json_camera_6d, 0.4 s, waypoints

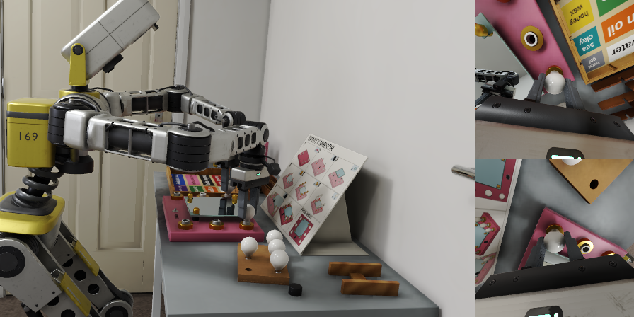R 26 140 1219, -8 98 18, -61 10 -79, 37. L -30 88 1472, -8 98 18, 51 -12 85, 37. Base. Camera 430, 8 -98 -18
{"right": {"position": [0.026, 0.140, 1.219], "rotation": [0.791, 0.174, -0.586, -0.606, 0.096, -0.790], "gripper": 0.037}, "left": {"position": [-0.030, 0.088, 1.472], "rotation": [-0.859, -0.162, 0.486, 0.505, -0.117, 0.855], "gripper": 0.037}, "base": [0.000, 0.000, 0.000]}

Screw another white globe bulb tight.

{"right": {"position": [0.026, 0.140, 1.219], "rotation": [0.784, 0.175, -0.596, -0.616, 0.093, -0.782], "gripper": 0.056}, "left": {"position": [-0.029, 0.090, 1.472], "rotation": [-0.856, -0.164, 0.490, 0.510, -0.116, 0.852], "gripper": 0.055}, "base": [0.001, 0.000, 0.000]}
